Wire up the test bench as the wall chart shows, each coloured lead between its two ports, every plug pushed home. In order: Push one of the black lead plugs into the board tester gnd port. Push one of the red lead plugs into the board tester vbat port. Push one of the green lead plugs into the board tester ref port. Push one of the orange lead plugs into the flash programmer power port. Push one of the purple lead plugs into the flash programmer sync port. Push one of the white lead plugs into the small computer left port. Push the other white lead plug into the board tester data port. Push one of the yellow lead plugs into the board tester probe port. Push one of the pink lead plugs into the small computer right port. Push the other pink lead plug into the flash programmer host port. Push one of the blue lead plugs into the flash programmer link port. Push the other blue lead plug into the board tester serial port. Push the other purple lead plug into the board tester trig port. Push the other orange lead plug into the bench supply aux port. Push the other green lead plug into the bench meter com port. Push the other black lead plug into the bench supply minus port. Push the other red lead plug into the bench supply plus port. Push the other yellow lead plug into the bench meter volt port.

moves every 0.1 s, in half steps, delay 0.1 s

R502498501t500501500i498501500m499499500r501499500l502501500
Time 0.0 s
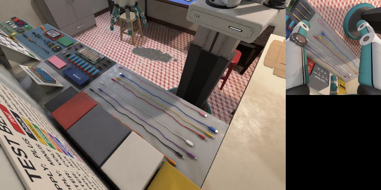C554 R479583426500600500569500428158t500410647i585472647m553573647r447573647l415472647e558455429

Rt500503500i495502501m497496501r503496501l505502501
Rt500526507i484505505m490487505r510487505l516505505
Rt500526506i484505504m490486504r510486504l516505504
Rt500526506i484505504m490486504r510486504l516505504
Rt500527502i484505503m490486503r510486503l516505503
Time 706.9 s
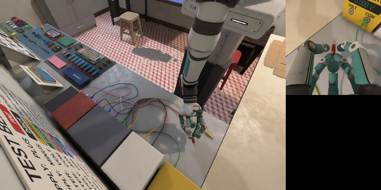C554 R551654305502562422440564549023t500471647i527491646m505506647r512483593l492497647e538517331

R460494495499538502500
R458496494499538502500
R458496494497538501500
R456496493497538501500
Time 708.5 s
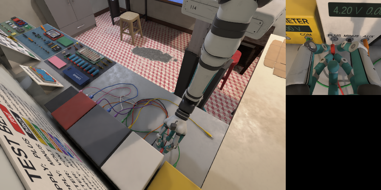C554 R518655292452560436483565574023t500471647i527491646m505506647r512483593l492497647e547516327

R499498502500506500500
R499498502500512500500
R500496500500514500500
R500496500500512500500
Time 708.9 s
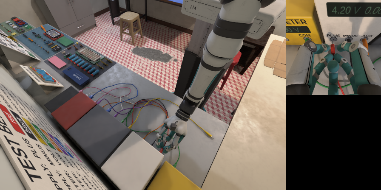C554 R518655292449560439486564575023t500471647i527491646m505506647r512483593l492497647e549516327

R498498499498508499500
R499498502
hold
hold
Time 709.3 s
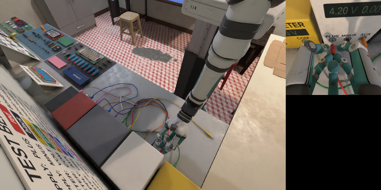C554 R518655291446560441491565575023t500471647i527491646m505506647r512483593l492497647e551515326

hold
hold
R499498502
R497498501
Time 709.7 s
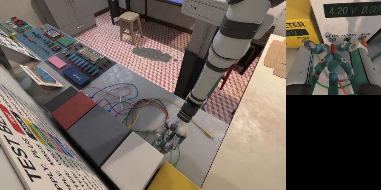C554 R518655292446560441491565575023t500471647i527491646m505506647r512483593l492497647e551515326

R496498501
R494500498
R495498496
R497498497
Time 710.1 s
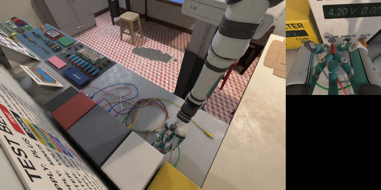C554 R517655291446560441491565575023t500471647i527491646m505506647r512483593l492497647e550516326

hold
R498498499l504502497
Rl505502497
Rl506502496
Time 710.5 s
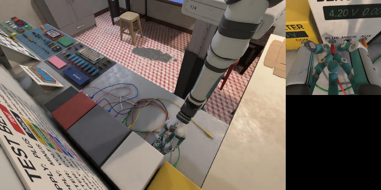C554 R517655290446560442491565576023t500471647i527491646m505507647r512483593l492498646e550516326

Rl507502496
hold
R497498501
R494498498500494500500l507502496
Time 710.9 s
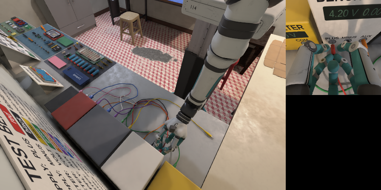C554 R517655290446560442491565576023t500471647i527491646m505507646r512483593l493498646e550516326

R493496496500488500500
R492496493500490500500
R491496490m498496497l507500496
R491496490m497493496
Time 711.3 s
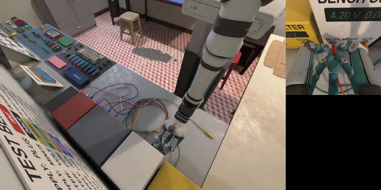C554 R516655289449561439486564575023t500471647i527491646m505508647r512483593l494499645e547515327

R489492490l507499496
R487492487m498493496
R487494487l506499497
R486494485m499495497
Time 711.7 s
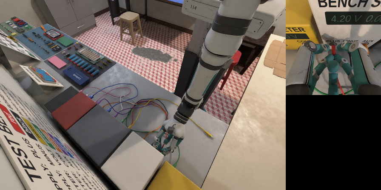C554 R515655289450561439486564576024t500471647i527491646m505508646r512483593l493499645e547514327

R484494484
R486496485
R487498487
R491500490
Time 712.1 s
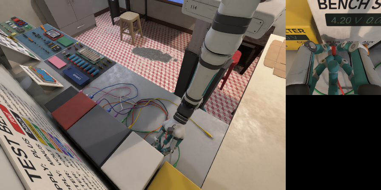C554 R515654288450562439486564576024t500471647i527491646m504510646r512483593l492501645e546514328

R495500496
R499500502
R501500504
R501500504
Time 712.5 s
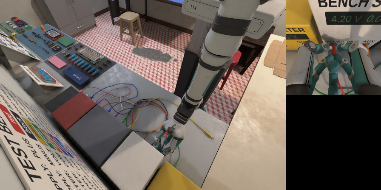C554 R515655288450561439486564575024t500471647i527491646m505508646r512483593l493499645e547515327

hold
Rl505501497
Rm498497498
R499498502497500501500
R497498501494500506500
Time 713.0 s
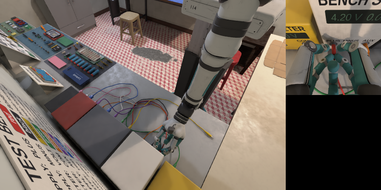C554 R516655289449561439486565575024t500471647i527491646m506507646r512483593l495498645e547515327

R496498499488500511500
R495496496
R492494493
R489494490m499496498
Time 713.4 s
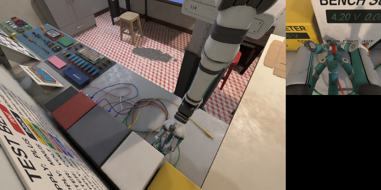C554 R516655289447555435483568572024t500471647i527491646m506508646r512483593l494498645e548519327

R486494487m500495498l505499498
R486494485m500496498
R484494484m500496499l505499498
R487498489
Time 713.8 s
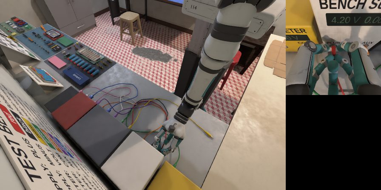C554 R515654288447555436483568572024t500471647i527491646m505509646r512483593l493499645e547518327

R491498490
R495500496
R499502502m501497499l504499498
R502502505
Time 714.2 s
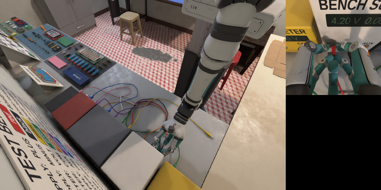C554 R515654288447555436483568572024t500471647i527491646m504509646r512483593l492499646e547518327

R505502510m500499500l503501499
R505500510m499500500l502502499
Rm499499500l502501499
hold
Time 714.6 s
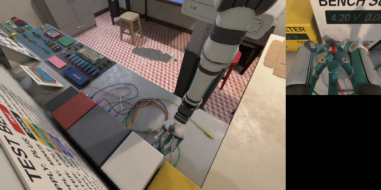C554 R515655288447554435483568571024t500471647i527491646m506508646r512483593l493497646e548519327

hold
Rm501502500l496500500
hold
Rl496499501
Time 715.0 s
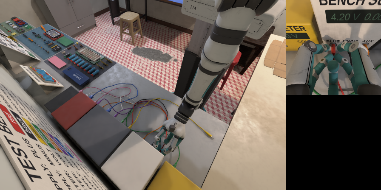C554 R515655289447554435483568571024t500471647i527491646m507508646r512483593l493497645e548519327

Rl497499501
hold
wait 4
R502494505
R508488509
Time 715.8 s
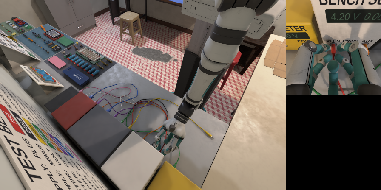C554 R515655289447554435483568571025t500471647i527491646m507509646r512483593l489496646e548519327

R516480516499496502500
R524476523499492502500
R536474531500486500500
R545474535501478498500
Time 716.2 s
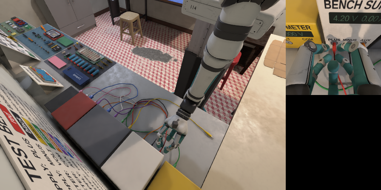C554 R519652292448554434480568571025t500471647i527491646m507509646r512483593l489496646e549516327

R551482536500472500500
R552490535500466500500
R549498530501464498500
R546500526501462498500
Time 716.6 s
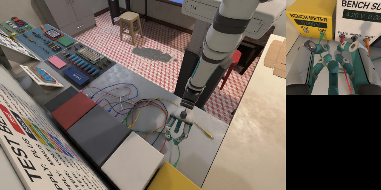C554 R530648299462555425467567566025t500471647i527491646m507509646r512483593l489496646e546514328

R547500524501462498500
R547500524500462500500
R545502522502462501500
R545502524503462499500
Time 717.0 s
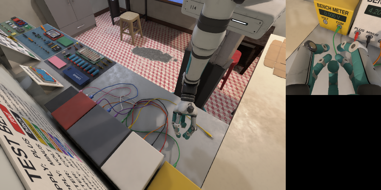C554 R540648303484556419451567556025t500471647i527491646m507509646r512483593l489496646e539515331

R545502524501462498500
R545502524501460498500
R545502522502460501500
R546502520502462501500
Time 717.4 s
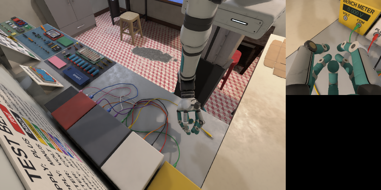C554 R551649308507557418437566541025t500471647i527491646m507509646r512483593l489496646e531516335

R547504518502462501500
R545508517503462499500
R544512515503462499500
R542516514502462501500
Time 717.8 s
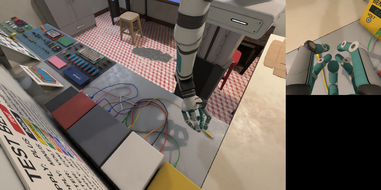C554 R561650312528558424428565523025t500471647i527491646m507509646r512483593l489496646e528516337

R537518510501466503500
R531516508502472501500
R523512506502480501500
R515508505502488501500
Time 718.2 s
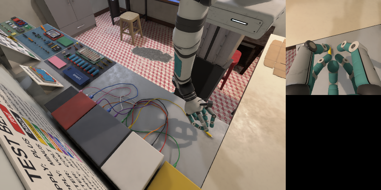C554 R570654314545560434424564506025t500471647i527491646m507509646r512483593l489496646e528518337

R507502504500494500500
hold
hold
hold
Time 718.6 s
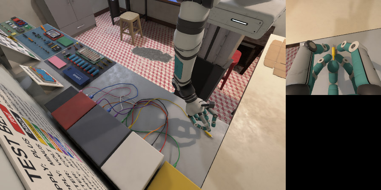C554 R572655315549560437423564501025t500471647i527491646m507509646r512483593l489496646e529518336

R500512500501498498500
R501524498503496499500
R501532498502494501500
R503532497500496500500
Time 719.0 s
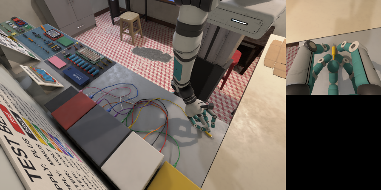C554 R572658314550560438424565501025t500471647i527491646m507509646r512483593l489496646e529521336

R506526496
R506516496
R503508499
R501504503
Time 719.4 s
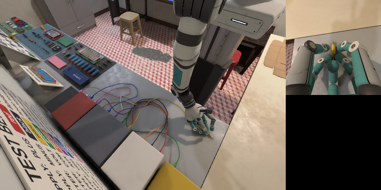C554 R573664313552560439424565500025t500471647i527491646m507509646r512483593l489496646e530526335

R501502503m499502501l499501501
Rm498503501l498502501
Rm497505502l498504501
Rm498506502l496505502
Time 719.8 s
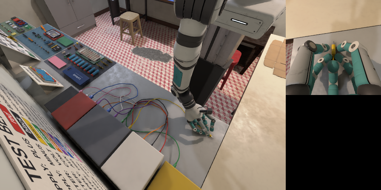C554 R573664313552560439424565500025t500471647i527491646m508508646r512483593l490495646e531527335

Rm493500499l502506499
Rm493500499l502506499
hold
Rm494500499l502506499
hold
